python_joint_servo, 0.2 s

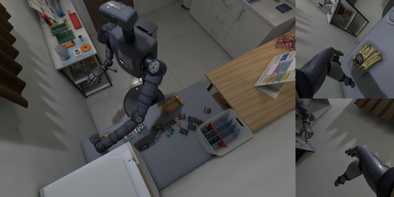R joints -53 38 -12 131 -109 -33 122, 326 -233 160, 78 4 -62, 61 13 78, 96, tips 15 -12 123, 21 106 124, 4 106 125, -13 107 122, -28 104 102. L joints 56 14 -54 37 93 -68 -115, 648 100 61, 32 -13 -94, 37 93 -1, 70, tips 15 12 123, 15 -104 124, 6 -44 74, -10 -40 66, -21 -39 59. Torso joints 749. Base. Camera 511 551 1274, -30 -28 -91, -64 77 -3
right.servo_j([-0.920, 0.661, -0.214, 2.278, -1.898, -0.577, 2.123])
right.gripper.move(0.096)
right.move_thumb(0.015, -0.012, 0.123)
right.move_index(0.021, 0.106, 0.124)
right.move_middle(0.004, 0.106, 0.125)
right.move_ring(-0.013, 0.107, 0.122)
right.move_little(-0.028, 0.104, 0.102)
left.servo_j([0.970, 0.247, -0.944, 0.652, 1.620, -1.181, -2.006])
left.gripper.move(0.070)
left.move_thumb(0.015, 0.012, 0.123)
left.move_index(0.015, -0.104, 0.124)
left.move_middle(0.006, -0.044, 0.074)
left.move_ring(-0.010, -0.040, 0.066)
left.move_little(-0.021, -0.039, 0.059)
torso.move(0.749)
base.move(0.000, 0.000, 0.000)

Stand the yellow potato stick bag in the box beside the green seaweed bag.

right.servo_j([-0.920, 0.661, -0.214, 2.277, -1.898, -0.578, 2.124])
left.servo_j([0.974, 0.180, -0.930, 0.495, 1.622, -1.162, -2.104])
left.move_thumb(0.016, 0.011, 0.123)
left.move_index(0.015, -0.104, 0.125)
